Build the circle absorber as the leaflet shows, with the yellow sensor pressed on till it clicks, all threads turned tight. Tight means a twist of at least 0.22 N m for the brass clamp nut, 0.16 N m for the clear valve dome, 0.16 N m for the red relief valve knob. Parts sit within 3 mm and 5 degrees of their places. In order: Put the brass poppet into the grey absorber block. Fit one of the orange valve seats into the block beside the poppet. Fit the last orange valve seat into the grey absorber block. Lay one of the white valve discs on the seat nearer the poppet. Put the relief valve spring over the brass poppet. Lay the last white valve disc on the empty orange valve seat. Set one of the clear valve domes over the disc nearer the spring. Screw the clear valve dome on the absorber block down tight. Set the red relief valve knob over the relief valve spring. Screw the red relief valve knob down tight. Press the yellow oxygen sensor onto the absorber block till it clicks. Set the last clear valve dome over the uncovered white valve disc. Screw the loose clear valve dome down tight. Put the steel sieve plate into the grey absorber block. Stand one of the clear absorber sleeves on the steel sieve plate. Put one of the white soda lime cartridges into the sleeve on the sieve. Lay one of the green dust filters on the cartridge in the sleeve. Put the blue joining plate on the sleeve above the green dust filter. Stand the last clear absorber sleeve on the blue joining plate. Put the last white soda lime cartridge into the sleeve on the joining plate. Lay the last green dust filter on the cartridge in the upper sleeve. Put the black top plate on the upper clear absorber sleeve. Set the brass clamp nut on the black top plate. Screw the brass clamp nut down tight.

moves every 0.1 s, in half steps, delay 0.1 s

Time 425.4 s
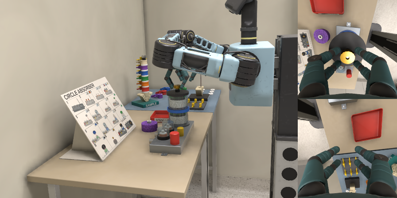C513 R547571661499600500409500541033t519475631i519525631m481525631r481475631e610546693 L528569606500600500599500488030t519524631i519477631m481477631r481523631e513524531

L503498497500362500500
L503498497500360500500
L501498497500360500500
L501500497500360500500
L501500497500362500500
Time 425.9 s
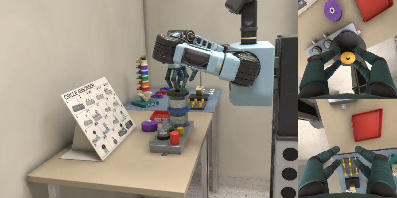C513 R547571661499600500409500541033t519475631i519525631m481525631r481475631e610546693 L528569606500600500556500583030t519524631i519477631m481477631r481523631e514519531

L501500497500362500500
L501498497500362500500e511472499
L501498497500360500500
L503498497500360500500
L503500497500360500500
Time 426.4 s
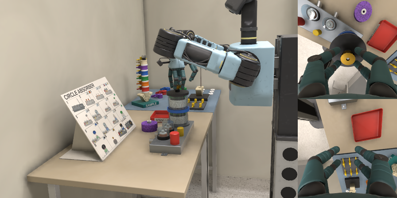C513 R547571661499600500409500541033t519475631i519525631m481525631r481475631e610546693 L528569606500600500470500595030t519524631i519477631m481477631r481523631e516515530

L503498497500362500500
L501498497500362500500
L501498497500362500500
L501498497500360500500e521466503
L501500497500360500500
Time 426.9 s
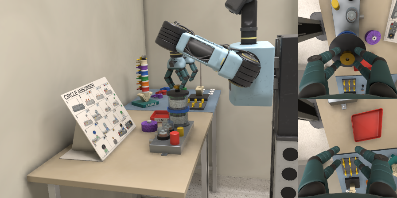C513 R547571661499600500409500541033t519475631i519525631m481525631r481475631e610546693 L528569606500600500401500516030t519524631i519477631m481477631r481523631e519508530

L503500497500362500500
L503498497499362498500
L503498497499362498500
L501498497500362500500
L501500497500388500500
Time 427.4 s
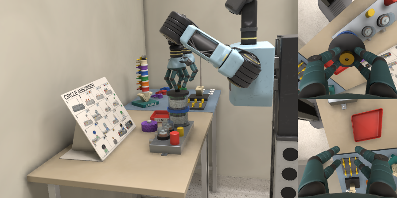C513 R547571661499600500409500541033t519475631i519525631m481525631r481475631e610546693 L528569606500600500433500426030t519524631i519477631m481477631r481523631e524501530

L501500497500432500500
L501498497500470500500
Lt500499500i500501500m500502500r500499500
Lt500495500i500505500m500505500r500495500
Lm500505500
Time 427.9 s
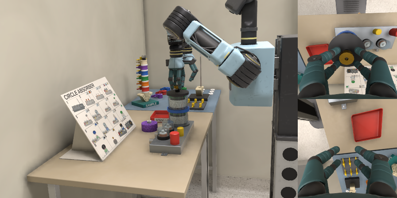C513 R547571661499600500409500541033t519475631i519525631m481525631r481475631e609546693 L528569606500600500467500405030t519523631i519477631m481478631r481523631e526498531

L503500497t500495500i500505500m500505500
Lt500495500i500505500m500505500r500495500
Lt500495500i500505500m500505500
Lt500495500i500505500m500501500r500496500
Lt500495500i500501500r500496500
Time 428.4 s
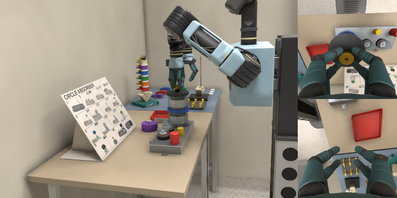C513 R547571661499600500409500541033t519475631i519525631m481525631r481475631e610546693 L528569606500600500467500406016t519516631i519484631m481483631r481516631e526498531

Lt500495500r500496500
Lt500495500r500498500
Lt500499500i500502499m500502499r500499500
Lt500495498i500512496m500512496r500491497
Lt500491495i500520492m500520492r500483493
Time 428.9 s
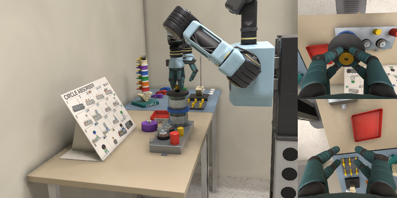C513 R547571661499600500409500541033t519475631i519525631m481525631r481475631e609546693 L528569606500600500467500406011t519511631i519484631m481483631r481514631e526498531

Lt500487493i500524489m500525489r500478489
Li500520490m500523489
Li500519490
hold
Li500517491m500521490
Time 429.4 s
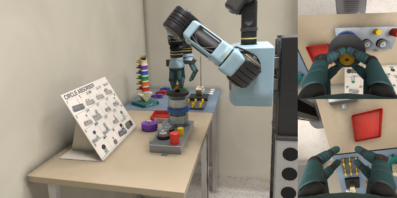C513 R547571661499600500409500541033t519475631i519525631m481525631r481475631e609546693 L529569606500600500467500406000t520504627i519491629m481486631r481512631e526498531

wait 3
L498498496500528500500
L498498496500570500500
L498498496502610499500
L500498496502630499500
L500498496500638500500
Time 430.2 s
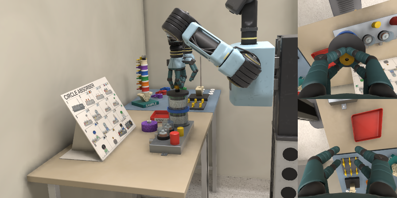C513 R547571661499600500409500541033t519475631i519525631m481525631r481475631e609546693 L528569606500600500433500426000t520503627i519491629m481486631r481512631e523502530

L501498497500638500500
L501498497500640500500
L501498497500640500500
L501498497500640500500
L503498497500638500500
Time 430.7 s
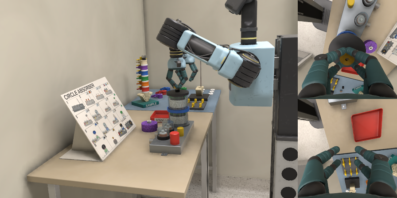C513 R547571661499600500409500541033t519475631i519525631m481525631r481475631e609546693 L528569606500600500401500516000t520503627i519492629m481486631r481513631e518510530

L503498497500638500500e488524503
L503498497500638500500
L503498497501640502500
L503498497501640502500
L502498495501640502500
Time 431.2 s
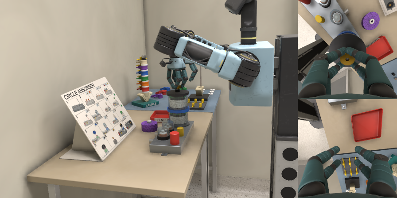C513 R547571661500600500409500541033t519475631i519525631m481525631r481475631e610546693 L528570606501600500451500587000t520503627i519492629m481487631r481514631e516514530

L502498495500638500500
L502496495500638500500
L502498495500640500500
L504498494501640502500
L504498494501640502500
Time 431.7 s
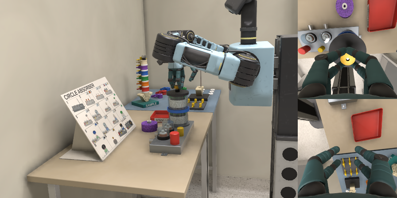C513 R547571661499600500409500541033t519475631i519525631m481525631r481475631e610546693 L528570606501600500555500583000t520503627i519493629m481488630r481514631e514521531

L504498494501640502500
L504496494501640502500
L503498492501640502500e497512503
L503498492501638502500
L503498492501638502500
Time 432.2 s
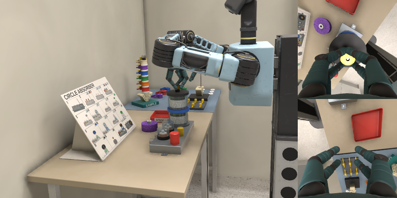C513 R547571661499600500409500541033t519475631i519525631m481525631r481475631e610546693 L528570606500600500600500498000t520502627i519493629m481488630r481514631e513524531

L502498490500638500500
L500498491500640500500
L500498491500640500500
L500496491502640499500
L498498492502638499500
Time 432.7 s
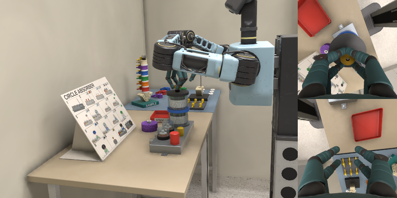C513 R547571661499600500409500541033t519475631i519525631m481525631r481475631e609546693 L529570606500600500553500415000t520501626i519493629m481488630r481514631e512528532

L498498492500612500500
L498496492500568500500
L497496493500530500500
hold
hold
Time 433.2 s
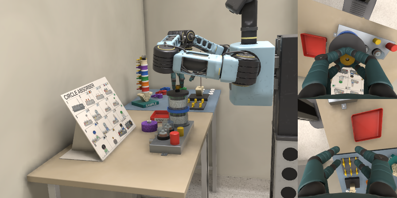C513 R547571661499600500409500541033t519475631i519525631m481525631r481475631e609546693 L529570606500600500495500400000t520501626i519493629m481487630r481514631e512530532

hold
L500500496500500500500
hold
hold
hold
L501500497500500500500
